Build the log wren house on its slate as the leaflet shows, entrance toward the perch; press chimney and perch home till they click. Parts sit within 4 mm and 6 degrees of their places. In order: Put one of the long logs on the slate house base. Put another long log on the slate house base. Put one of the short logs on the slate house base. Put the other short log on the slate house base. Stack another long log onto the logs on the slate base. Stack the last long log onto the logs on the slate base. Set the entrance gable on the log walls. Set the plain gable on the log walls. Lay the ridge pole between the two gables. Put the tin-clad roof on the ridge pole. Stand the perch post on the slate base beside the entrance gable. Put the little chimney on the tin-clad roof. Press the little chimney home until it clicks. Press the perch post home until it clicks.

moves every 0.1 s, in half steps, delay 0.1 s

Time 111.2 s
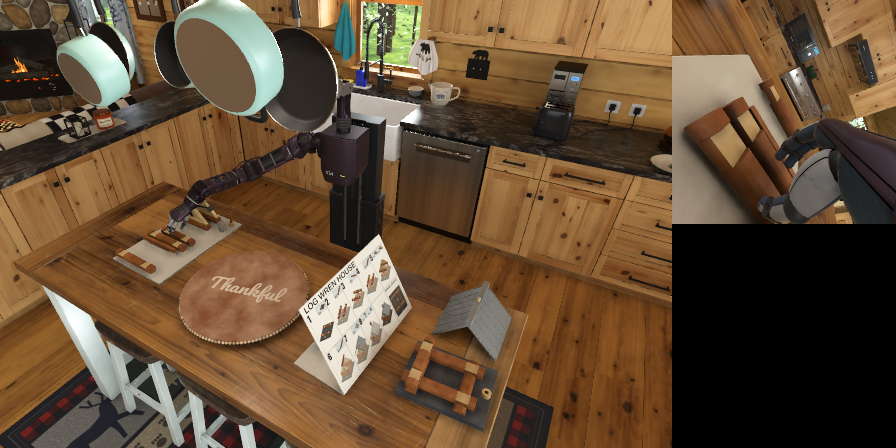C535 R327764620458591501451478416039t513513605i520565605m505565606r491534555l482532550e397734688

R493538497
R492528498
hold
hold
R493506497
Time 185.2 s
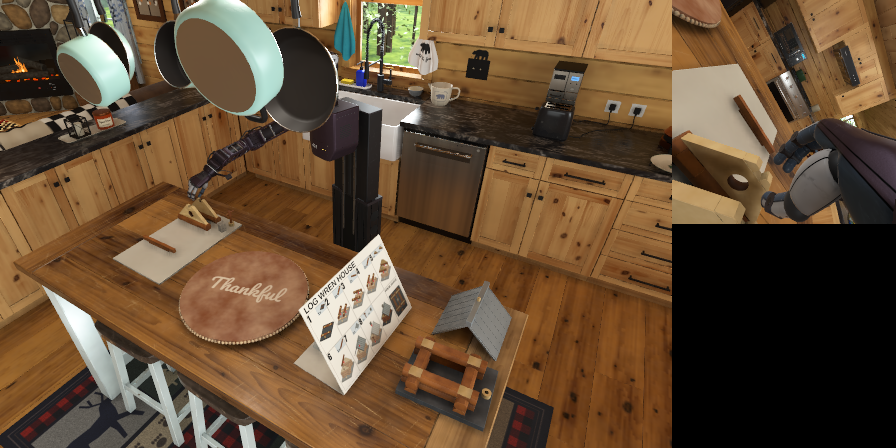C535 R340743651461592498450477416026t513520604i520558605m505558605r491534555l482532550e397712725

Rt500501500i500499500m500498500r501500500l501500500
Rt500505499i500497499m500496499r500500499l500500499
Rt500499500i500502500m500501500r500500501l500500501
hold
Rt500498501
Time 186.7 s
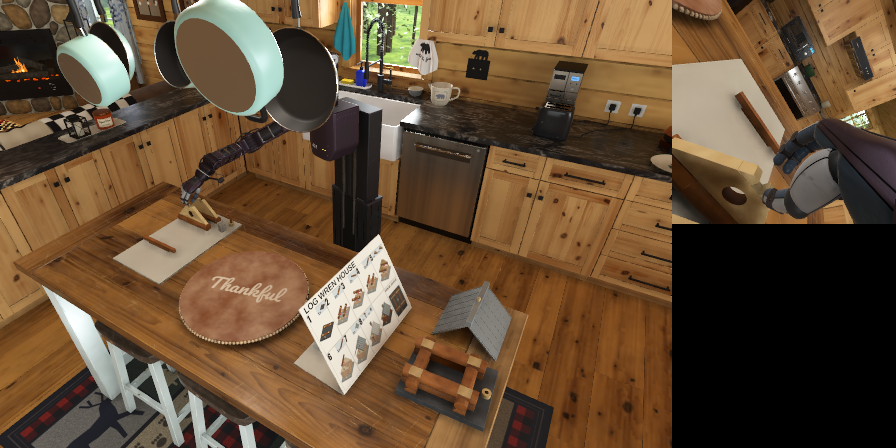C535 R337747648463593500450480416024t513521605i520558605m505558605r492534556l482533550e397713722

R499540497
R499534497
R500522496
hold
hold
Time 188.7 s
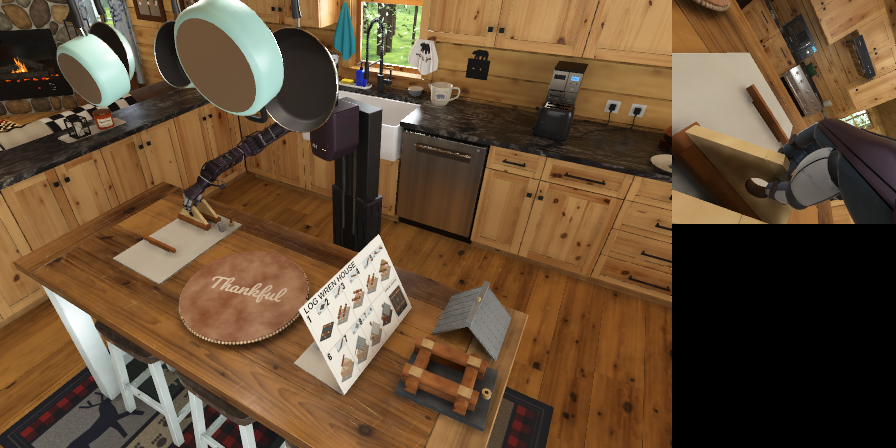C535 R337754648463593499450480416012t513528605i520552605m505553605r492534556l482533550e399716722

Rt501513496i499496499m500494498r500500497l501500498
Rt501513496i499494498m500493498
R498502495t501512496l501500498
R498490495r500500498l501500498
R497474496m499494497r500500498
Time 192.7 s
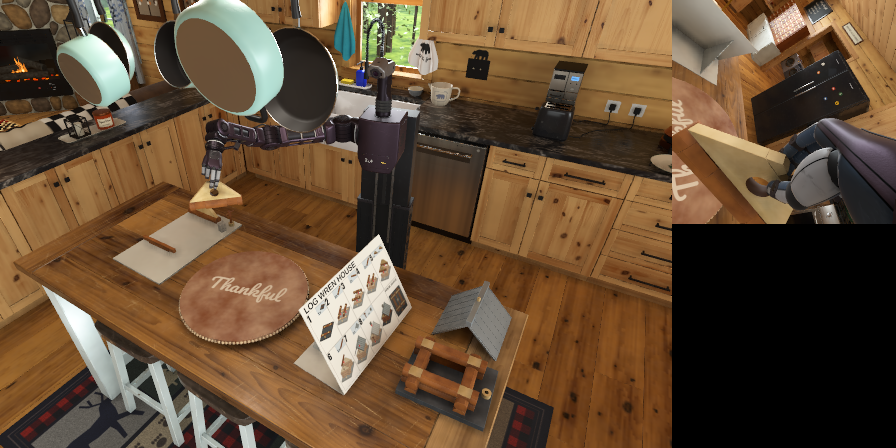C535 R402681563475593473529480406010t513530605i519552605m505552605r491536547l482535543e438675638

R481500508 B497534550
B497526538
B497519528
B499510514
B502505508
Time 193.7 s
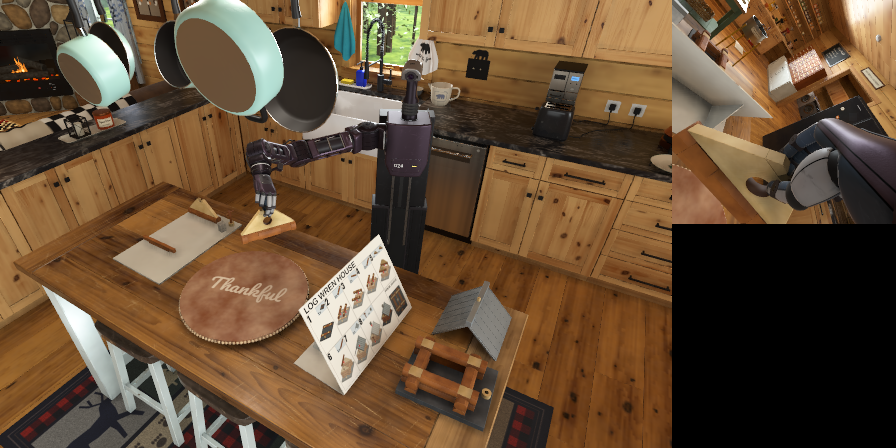C535 R450681519483593467551480416010t513530605i519552605m505552605r491536547l482535543e467675598

B538534566
B542536572
B544538576
R494504493 B545539577
B544537575
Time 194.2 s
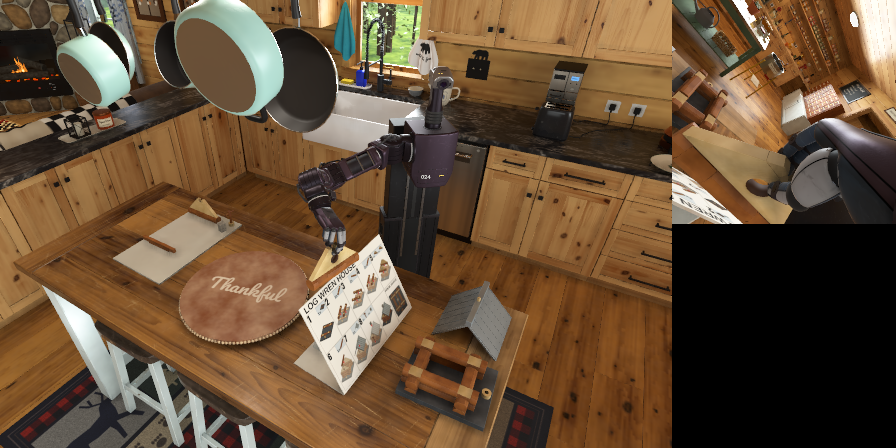C535 R509681469492593464571480432010t511529604i520551604m505552605r491536547l482535543e505675550

Rt501512496i500496499 B543535572
B540533567
B535529559
B529524549
B523518539
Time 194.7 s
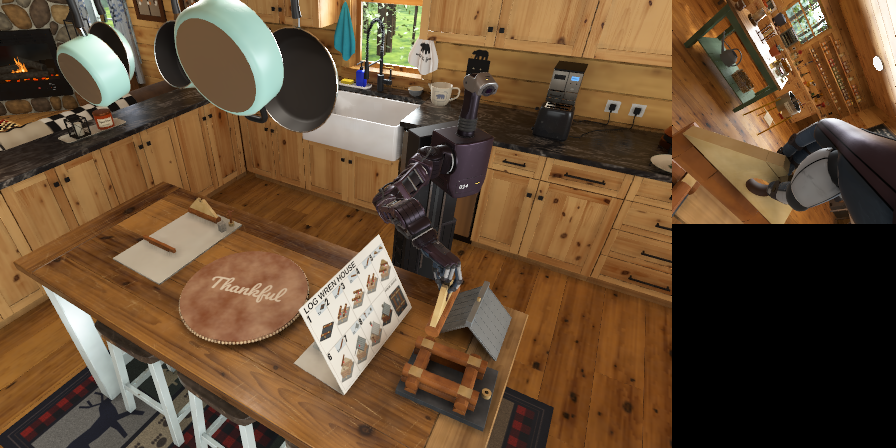C535 R576681438501593463585480452010t512529604i521551605m505552605r491536547l482535543e548675517

B516512526
Rt502512496m499494497 B509506514
hold
R496502494
hold
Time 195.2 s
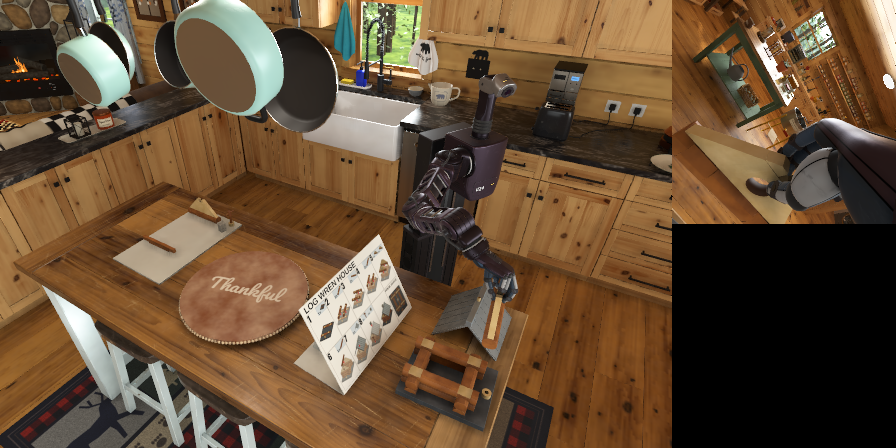C535 R594681433504593463588480458010t513529604i521551605m505552605r491536547l482535543e558675512

hold
hold
hold
hold
hold
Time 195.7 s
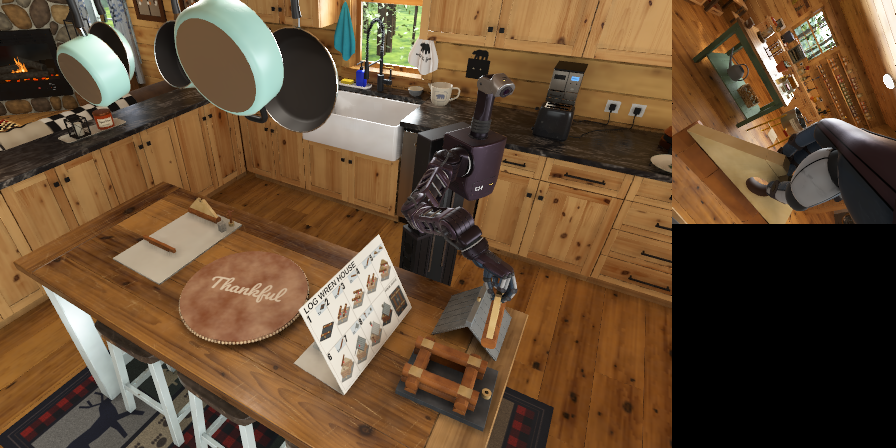C535 R594681433504593463588480458010t513529604i521551605m505552605r491536547l482535543e559675511

R500522496
R503544495502500501500
R499572493501500503500i499496499m500495499
R493594492503502504500
R490608493503502504500
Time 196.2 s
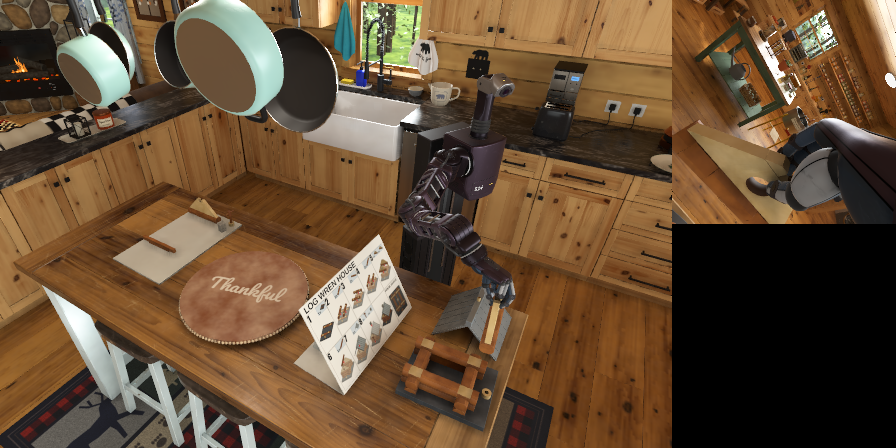C535 R594691434502593464588481457010t513529604i520552605m505552605r491536547l482535543e555682514

R490608493503500504500
R488610492503500504500
R488610492
R491612491503502504500
R489606490
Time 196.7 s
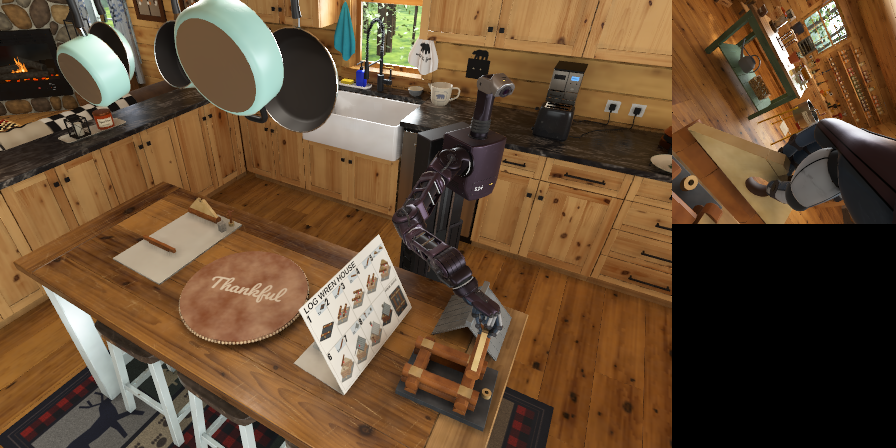C535 R592718434499594466589485456010t513529604i520552605m505552605r491536547l482535543e553692517

R491586491501502503500e482516516
R493562492501500503500
R494534490
R495516491
hold
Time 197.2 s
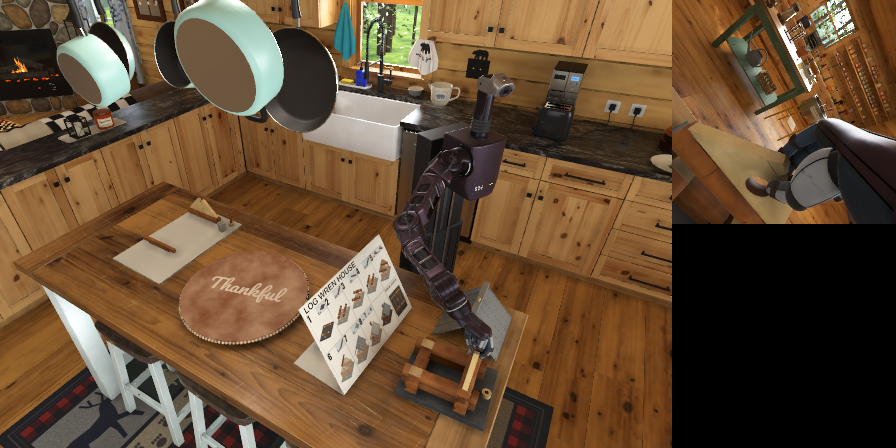C535 R591734434497594467589487456010t513529604i520552605m505552605r491536547l482535543e555696517

hold
hold
hold
R496502489
R494502488t501511496i499494498m500494497
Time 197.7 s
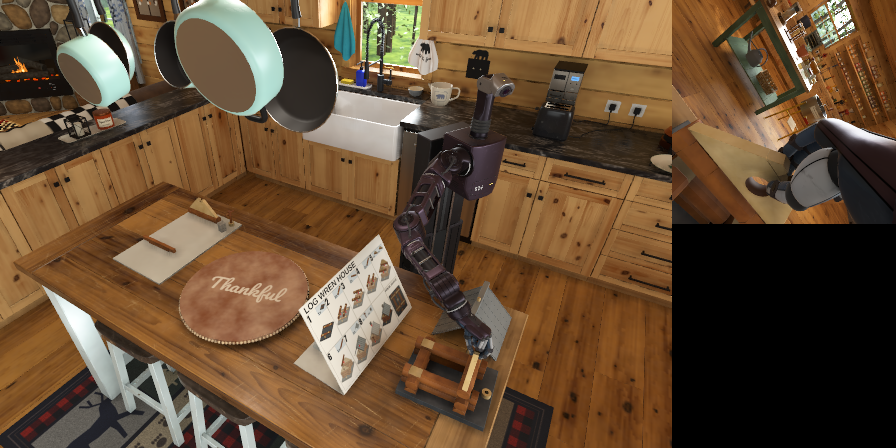C535 R590734434497594467589487456010t513529604i520552605m505552605r491536547l482535543e554696517

R493504488
hold
hold
hold
R499512488
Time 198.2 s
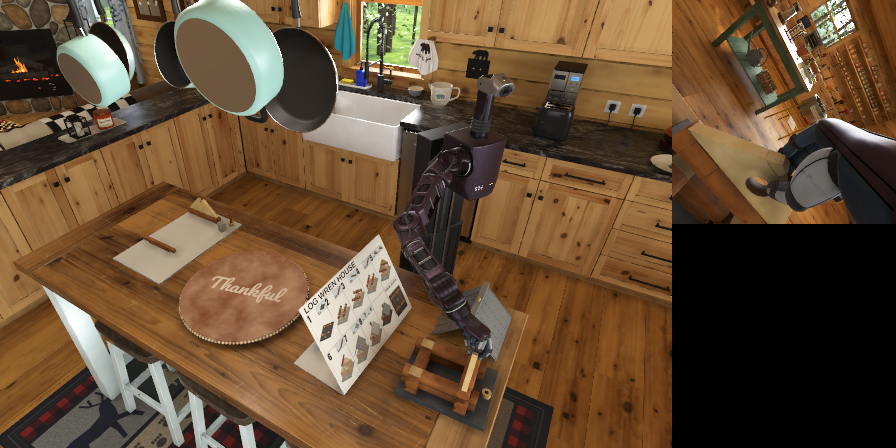C535 R590734433497594467589487456010t513529604i520551605m505551605r491536547l482535543e555696517

R497520488
R497526488
R496524489
R496520489
R496516489
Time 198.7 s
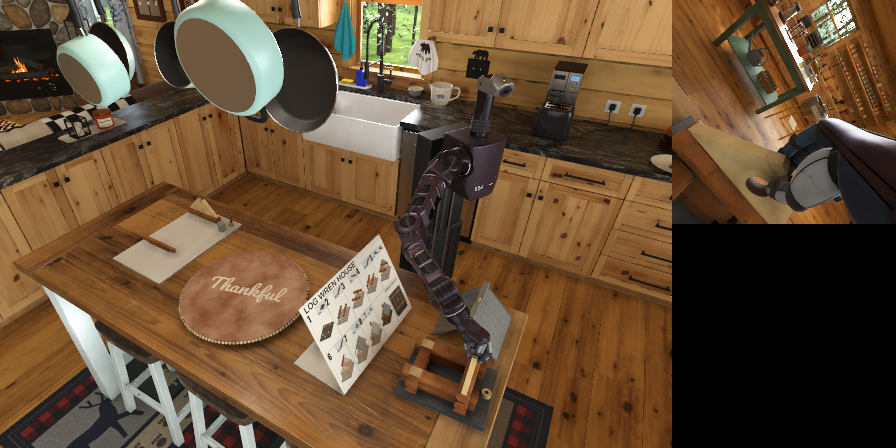C535 R590738433497594467589487456010t513529604i520551605m505551605r491536547l482535543e556698517

R496512489
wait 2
R496508489500500500500t500506498i499498499m500498499
Rt500499500i500499500m500499500
Rt500498500i500502500m500502500
Rt500496500i500504500m500504500
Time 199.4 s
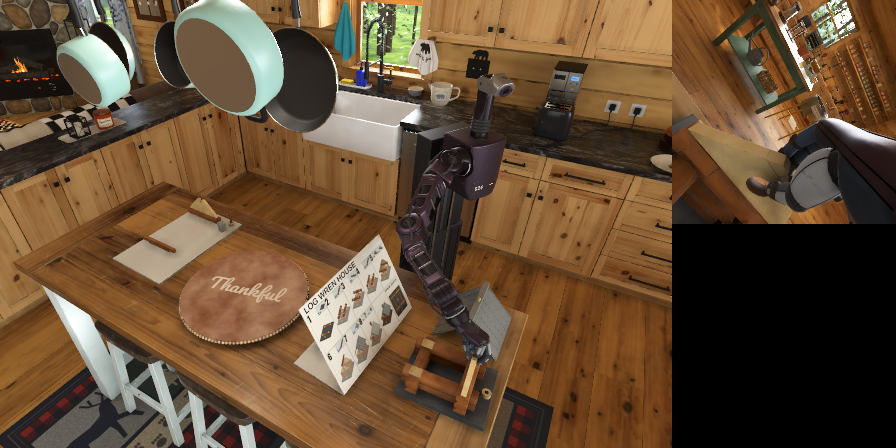C535 R590739433497594466589487456011t513528604i520552605m505552605r491536547l482535543e557699517

Rt500492500i500508500m500507500r500500501l500500501
Rr501497503l500499503
Ri500503500r500498505
Rm500501500r500499503l501499504
R498498490r500500502l500500503
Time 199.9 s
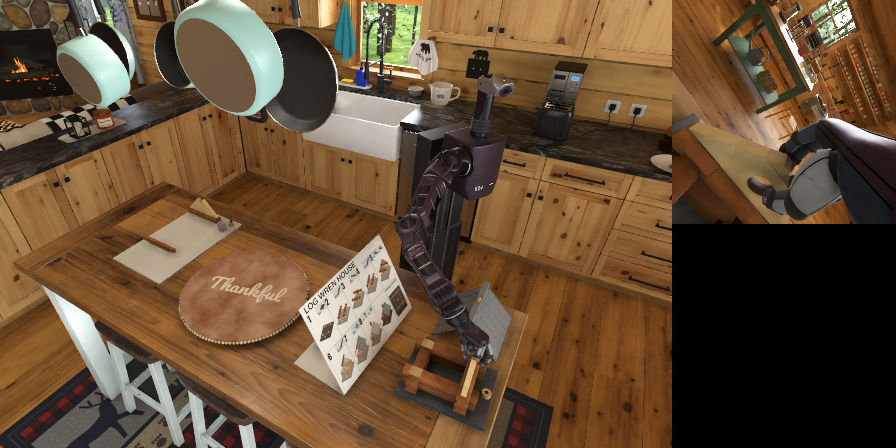C535 R590739433497594466589487456026t512520604i520559605m505559605r492533551l482534546e557699517

R498486490r500500502
R494464488
R488438488497504501500r500500502l500500501
R481422484494512504500r500500502
R469420477492520507500
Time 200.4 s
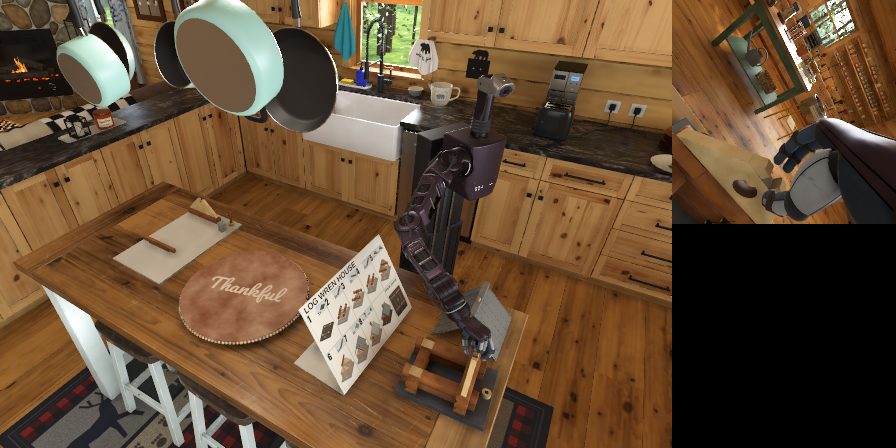C535 R589730433496594465588487454027t512519604i520559605m505559605r492534553l481534549e553694517

R460424472489526508500r500500502l501499501
R455426468487530509500
R454426467486532511500
R454426467486532511500
R459436470487528509500
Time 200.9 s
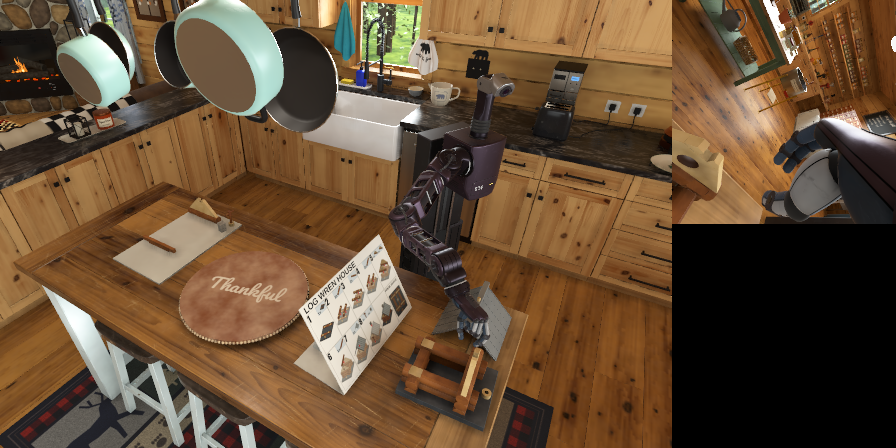C535 R579709427479589459576488436027t512519604i520559605m505559605r492533556l482533550e550686517

R467450476489522508500
R478470481493514506500
R488488488
R495500491
hold
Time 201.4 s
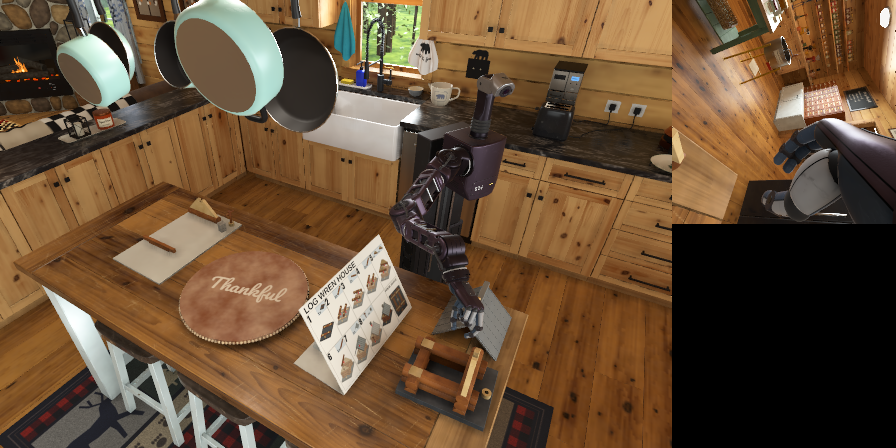C535 R573700424469585457567487427027t512519604i520559605m505559605r492533556l482533550e551684517

hold
hold
B499500499
B492501491
B480503476
B467505459
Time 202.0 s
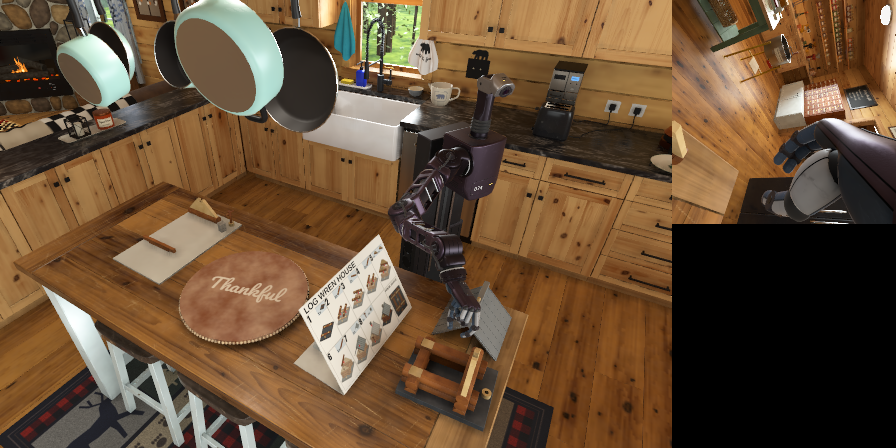C535 R566701428468585458564488425027t512519604i520559605m505559605r492533556l482533550e546684523

B456507445
B447509436
B445510434
B447510435
B454508442
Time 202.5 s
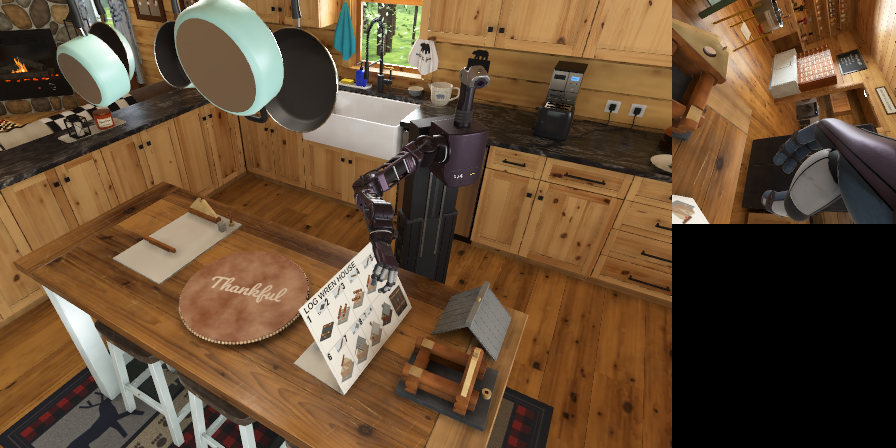C535 R517699473459585466546487412027t512519604i520559605m505559605r492533556l482533550e520684567

B464507454
B478504471
B491501487
B500496493
B504490488
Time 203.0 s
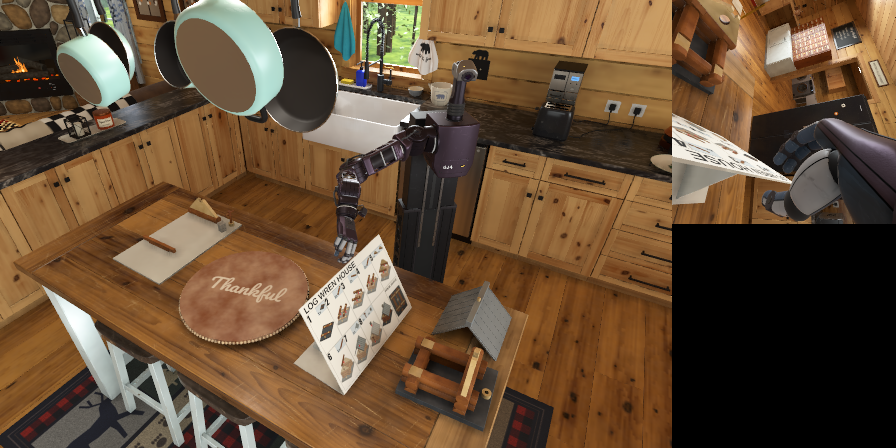C535 R499700495456585470537487408027t512519604i520559605m505559605r492533556l482533550e512684587

R493504488 B505483477
B505477466
R482502500 B504472455
B503467446
B503463438
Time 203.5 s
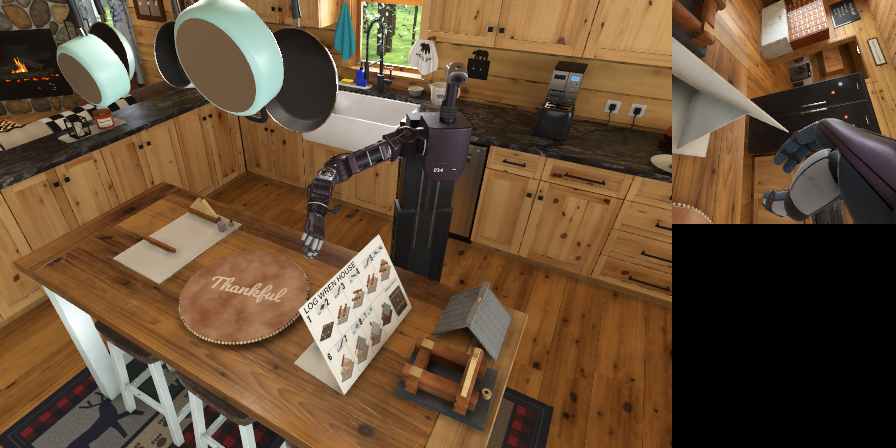C535 R465700507452585477523487404027t512519604i520559605m505559605r492533556l482533550e490684598

R495502496 B504459431
B504456426
B504454423
B504452420
B504450418
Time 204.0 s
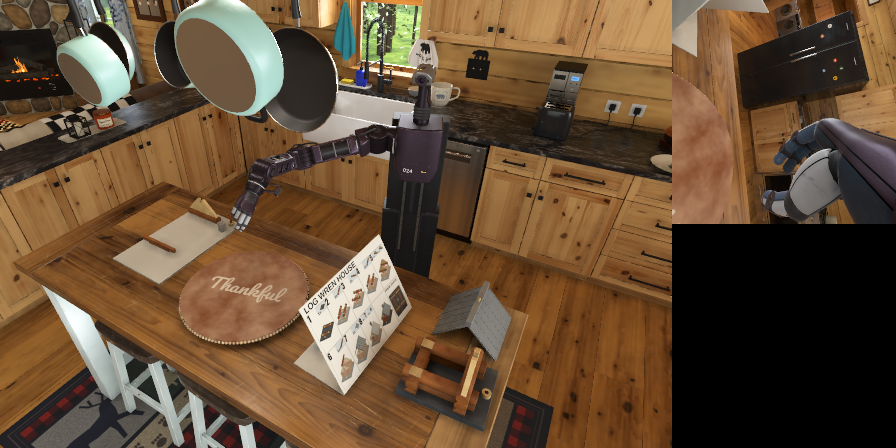C535 R406700548448585491496487401027t512519604i520559605m505559605r492533556l482533550e455684630

B504450419
B505452422
B505454424
R498502495 B505456428
B505458432
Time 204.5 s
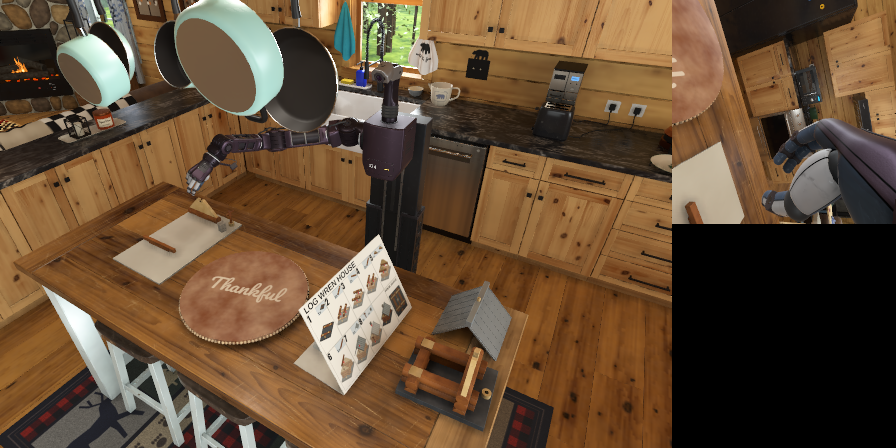C535 R357700608448585506468487406027t512519604i520559605m505559605r492533556l482533550e429684672

B506463439
R520490494 B505468447
B504473456
B503479466
B502485475
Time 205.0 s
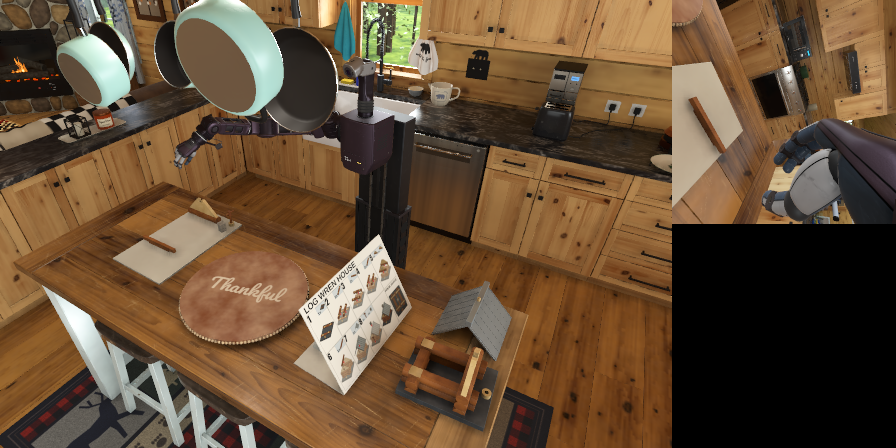C535 R337700651449585515452487413027t512519604i520559605m505559605r492533556l482533550e420684698

B500491485
hold
hold
R501504494
hold
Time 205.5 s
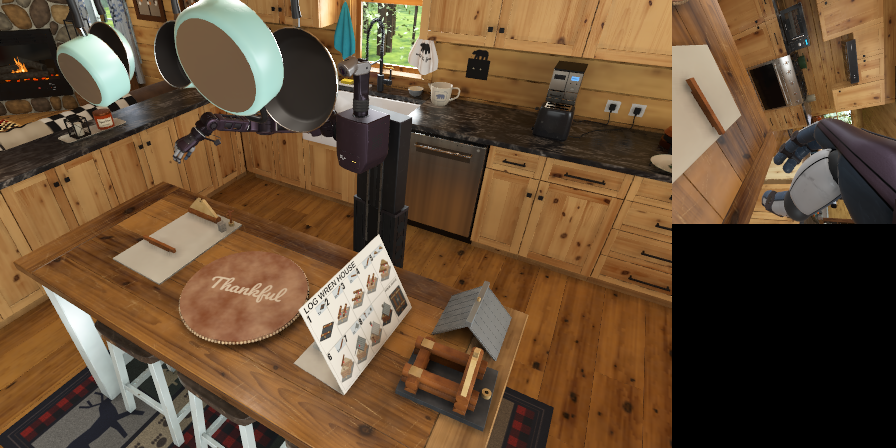C535 R335700659450585517449487415027t512519604i520559605m505559605r492533556l482533550e418684706

hold
hold
hold
hold
hold
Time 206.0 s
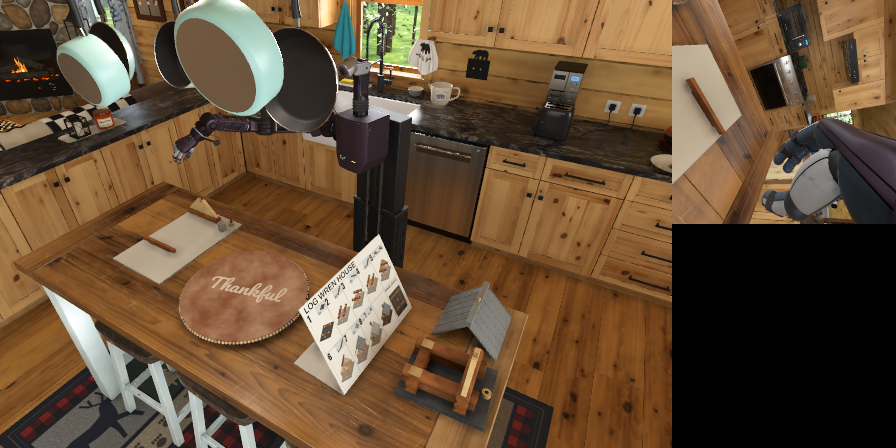C535 R335700659450585517449487415027t512519604i520559605m505559605r492533556l482533550e418684706

hold
R501518498t500501500i500501500
R504538500502500496500t501506499i500499500m500498499r500500499
R513566500501500494500t500501500m500499500r500501500
R520586494502500492500t500504499m500499500
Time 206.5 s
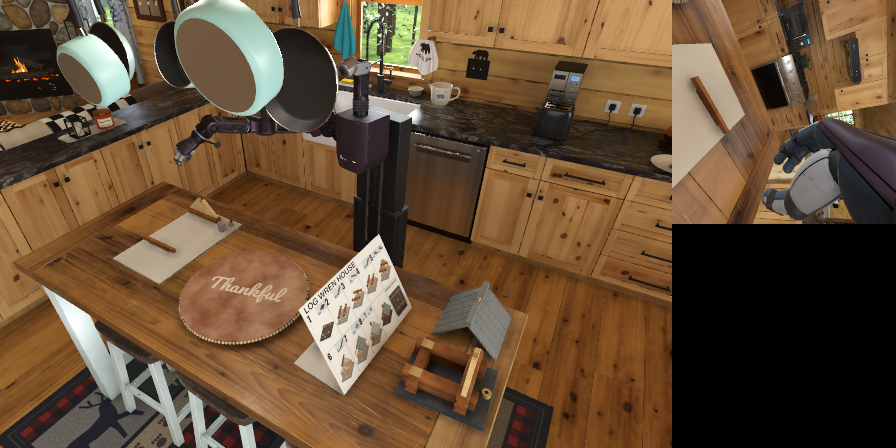C535 R336706660451586518448488415023t513523604i520558605m505558604r492534555l482533550e419686708

R525598494502500492500t500498501i500499501m500500501
R525600494502500490500t500503500i499500500m500499500
R524600496502500490500t500498500i500500501m500500501
R525594494502500490500
R520578494502500492500t500498500
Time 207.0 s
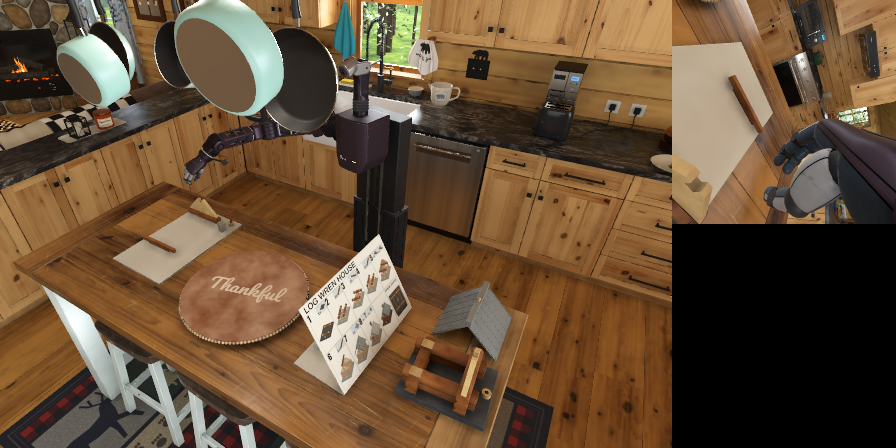C535 R342730660458589519447493415023t513522604i520558606m505558606r492534556l482533550e422692711

R515556496
R509530495i500500499m500500499
hold
hold
hold
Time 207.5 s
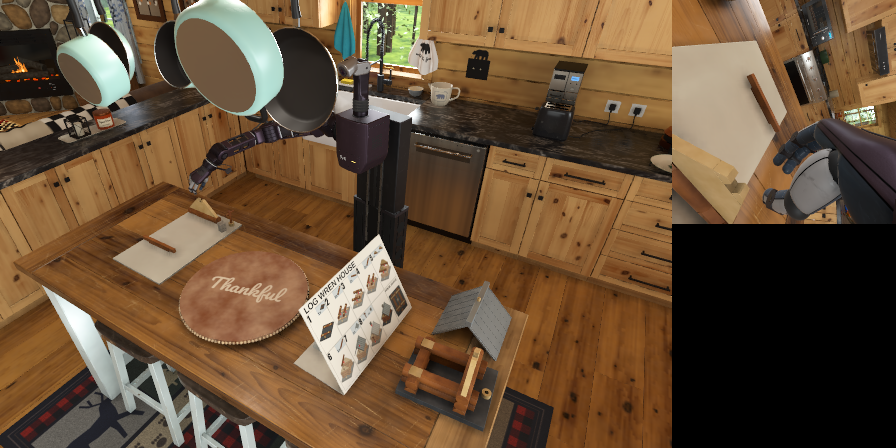C535 R344737660460590519447494415024t513521604i520558605m505558605r492534556l482533550e422694711

hold
hold
hold
R503504493
R506502492
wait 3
R504528500501500498500
